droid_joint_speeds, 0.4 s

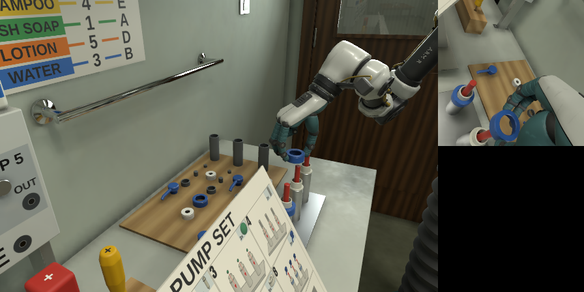R joints -4 30 131 8 -92 40, 390 -349 195, 1 0 -100, 90 -43 1, 36, tips 15 18 124, 24 69 125, 6 68 125, -10 41 57, -21 41 52. Torso joints 374. Base. Camera 891 59 515, -53 -73 -43, -81 59 -3

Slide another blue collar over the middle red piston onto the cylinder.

[-0.01, -0.12, -0.02, -0.12, 0.00, -0.03, 0.78, 0.000, 0.000, 0.000, 0.000, 0.000, 0.000, 0.000, 0.000, 0.000, 0.000, 0.004, -0.002, 0.000, 0.000, 0.000, 0.000, 0.000, 0.000, 0.000]
